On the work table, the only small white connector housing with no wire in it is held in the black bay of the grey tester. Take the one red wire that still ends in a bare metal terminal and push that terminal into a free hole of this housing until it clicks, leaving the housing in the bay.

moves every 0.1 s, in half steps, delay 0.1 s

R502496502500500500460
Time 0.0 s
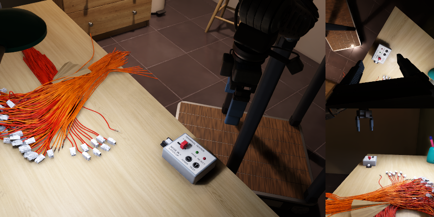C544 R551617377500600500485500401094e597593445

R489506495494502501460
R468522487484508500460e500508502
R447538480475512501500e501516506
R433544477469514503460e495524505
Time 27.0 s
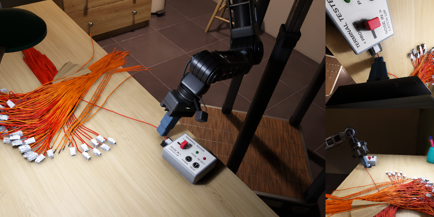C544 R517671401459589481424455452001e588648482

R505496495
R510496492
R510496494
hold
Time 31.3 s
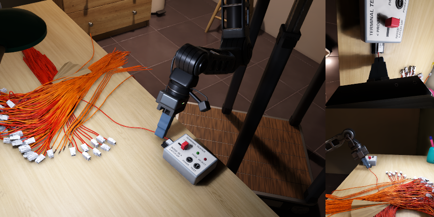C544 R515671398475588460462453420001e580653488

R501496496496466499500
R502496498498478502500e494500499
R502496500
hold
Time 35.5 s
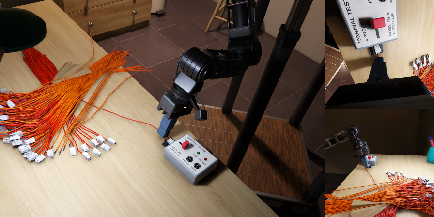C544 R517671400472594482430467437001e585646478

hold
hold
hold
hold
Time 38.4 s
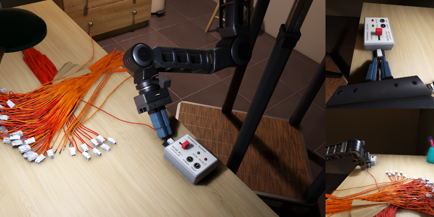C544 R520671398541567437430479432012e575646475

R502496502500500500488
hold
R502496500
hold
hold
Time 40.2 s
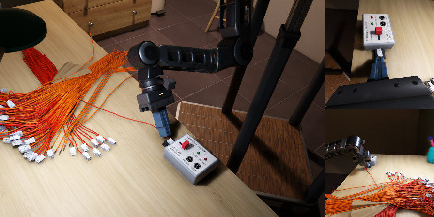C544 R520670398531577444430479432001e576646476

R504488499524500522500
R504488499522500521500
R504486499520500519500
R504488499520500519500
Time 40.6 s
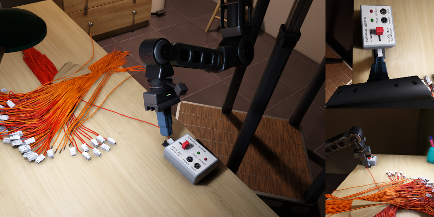C544 R521668398518589458433480429001e577645474

R505488497522500521500
R505488497522500519500
R504490499513500513500
hold
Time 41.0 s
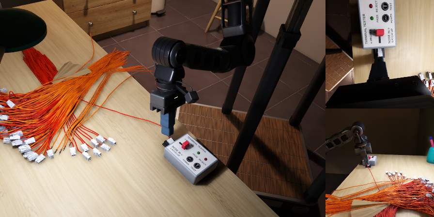C544 R521666397506596471435482426001e577643472

R504496501
hold
hold
R504496501
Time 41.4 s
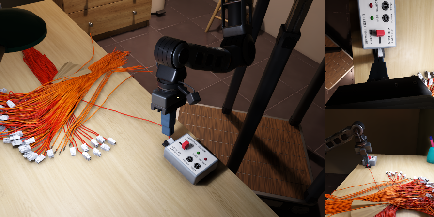C544 R521666397506596471435482426001e577643472

R504496501502498500500
R504494499511494505500
R507490497522490511500
R507488495527492518500
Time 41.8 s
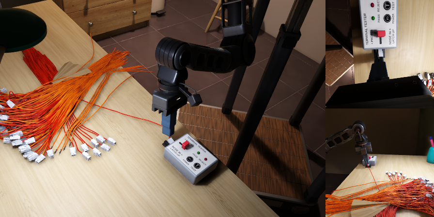C544 R521666397503598480439486422001e576641470

R507488495526498520500
R507490495522500521500
R507492495518500518500
R507496495512500511500
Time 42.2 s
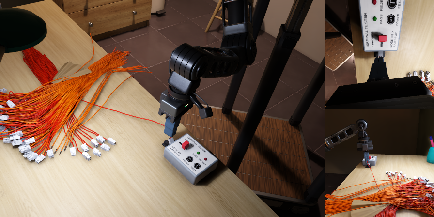C544 R522665396489599496441491420001e576638467

R505498497505500505500
hold
hold
hold
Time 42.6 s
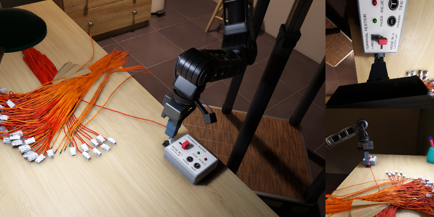C544 R523665395487599499442491419001e576638467

R504498501
R504500499
R504502499
R504500499
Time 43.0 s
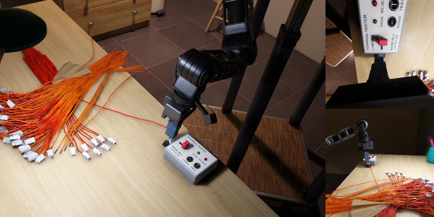C544 R523665395486599499442491419001e576638467

hold
R504498499
hold
hold
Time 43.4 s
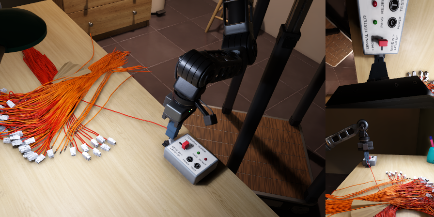C544 R523665395486599499442491419001e576638467

hold
hold
hold
R502500498
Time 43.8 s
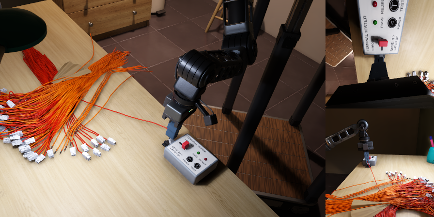C544 R523665395486599499442491419001e576638467

R504502499
R505502497
R505502497
hold
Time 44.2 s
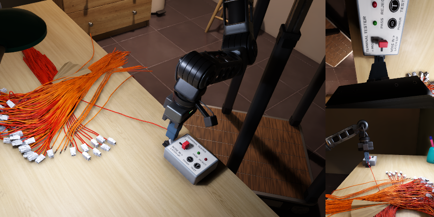C544 R523666394486599499441491419001e576638467

hold
hold
hold
hold
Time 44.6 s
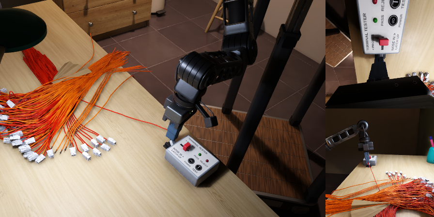C544 R523666394486599499442491419001e576638467

hold
hold
hold
hold
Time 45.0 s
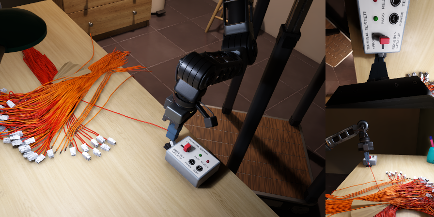C544 R523666394486599499442491419001e576638467

hold
hold
hold
R500496502486500491500
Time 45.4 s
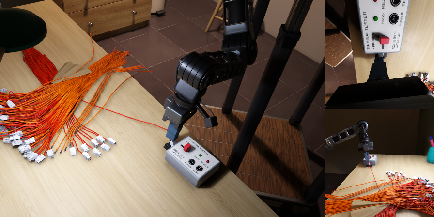C544 R523666394486599499442491419001e576638467

R498494502471502483500
R495494503468502477500e507514516
R495496503471500475500
R495500503473500476500
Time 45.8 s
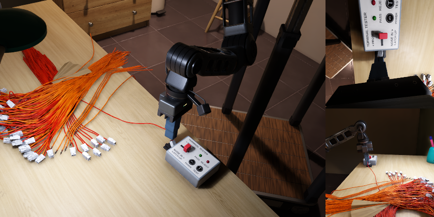C544 R523666394502598478439484422001e577641470

R495504505473500474500
R497504505473500474500
R499506506473500474500
R501506504473500476500
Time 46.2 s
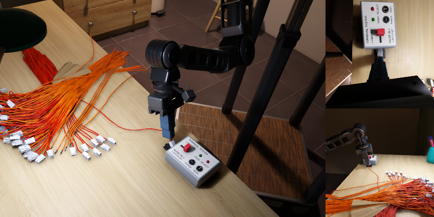C544 R522668395520589460436481426001e576643472

R500508502473500476500
R500506502473502476500
R500504502475502476500
R502502502485500486500
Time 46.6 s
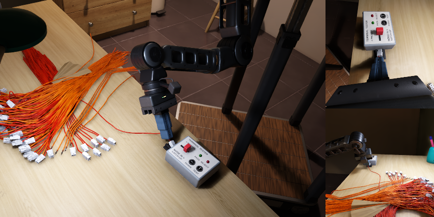C544 R521670395535575443432479430001e575645474

R502500500495500495500
hold
R502496500
R502496500502500500500
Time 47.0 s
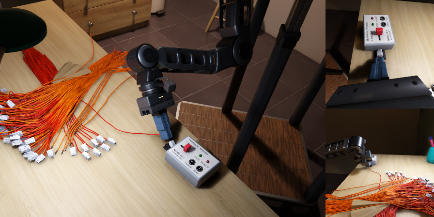C544 R521670395537572442431479430001e575645474

R502494498513500497500
R502492498526500495500
R500492498534500495500
R500492500534500493500
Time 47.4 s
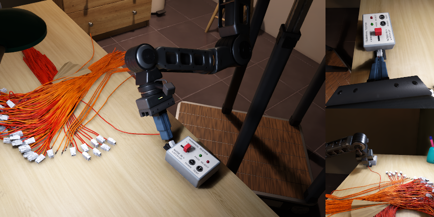C544 R521669395539578451431490428001e573643471

R500492500526500491500
R492492498518502492500e492452453
R494494499516502491500e519410422
R506494499512500490500e525414432
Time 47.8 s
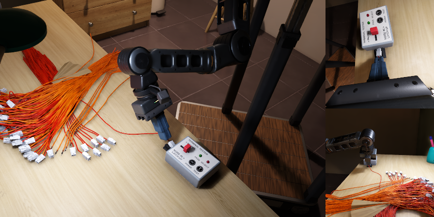C544 R519669394545583467430510429001e571629458

R512496501
hold
hold
R502496502
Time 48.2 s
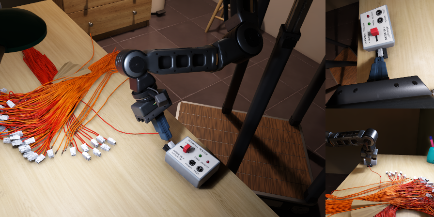C544 R521669394547583470431513429001e572624454

hold
hold
R502496502501500504500
R499494504
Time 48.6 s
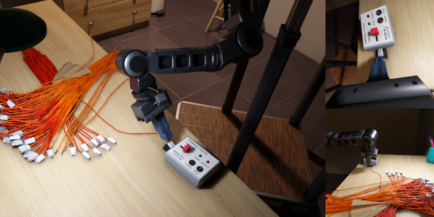C544 R521669395547583470431513429001e572624454

hold
hold
hold
R499496504
R499494506
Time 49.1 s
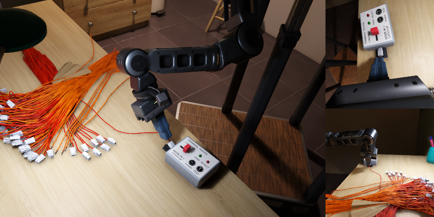C544 R520668395545584470431512429001e573625455

hold
hold
hold
R494494507
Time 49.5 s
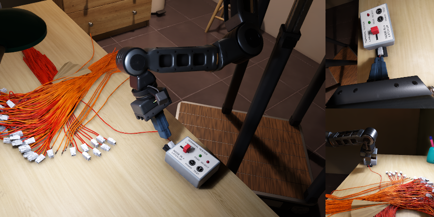C544 R520668396545584470431512429001e572625455

R489490514e497492495
R486488519500500502500e499482487
R486488517e501474484
R491492512e501482488
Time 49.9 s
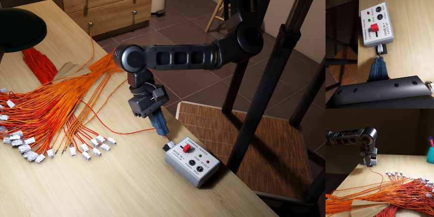C544 R517667398545584470430512429001e572622453

hold
hold
hold
hold
